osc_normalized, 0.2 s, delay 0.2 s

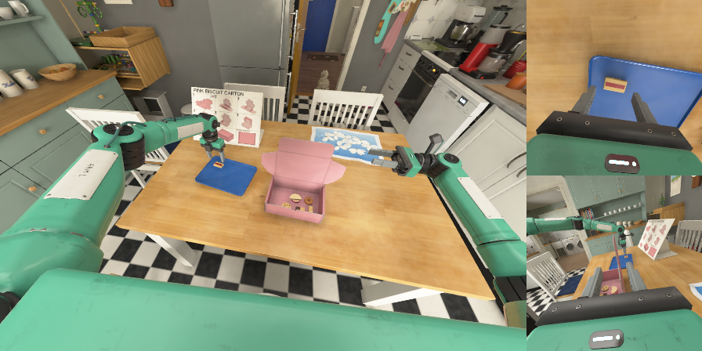R 631 -333 266, 13 99 0, 99 -13 -6, 45. L 776 324 61, 0 0 -100, -27 -96 0, 68. Base. Head 6 49. Camera 134 8 689, 65 7 -75, 11 -99 0

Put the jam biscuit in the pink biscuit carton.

[0.000, 0.000, 0.000, 0.000, 0.000, 0.000, 0.19, -0.009, -0.017, -0.139, 0.000, 0.000, 0.000, -0.18, 0.000, 0.000, 0.000, 0.000, 0.000]
